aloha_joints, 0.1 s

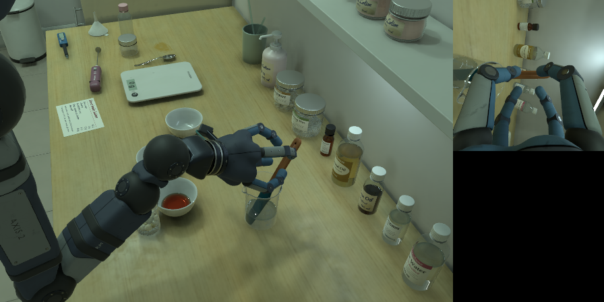R joints -14 -8 139 0 -67 43, 425 105 159, 87 22 -44, 48 -59 66, 41, tips 0 -28 146, 29 0 146, 0 29 146, -29 0 146. Torso joints 283. Base. Camera 137 -450 723, 24 71 -66, 95 -31 0
[-0.245, -0.134, 2.424, 0.005, -1.174, 0.749, 0.27, 0.000, -0.028, 0.146, 0.029, 0.000, 0.146, 0.000, 0.029, 0.146, -0.029, 0.000, 0.146, 0.283, 0.000, 0.000, 0.000]

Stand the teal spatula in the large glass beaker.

[-0.253, -0.139, 2.434, 0.025, -1.178, 0.734, 0.28, 0.000, -0.029, 0.147, 0.029, 0.000, 0.146, 0.000, 0.029, 0.146, -0.029, 0.000, 0.146, 0.283, 0.000, 0.000, 0.000]
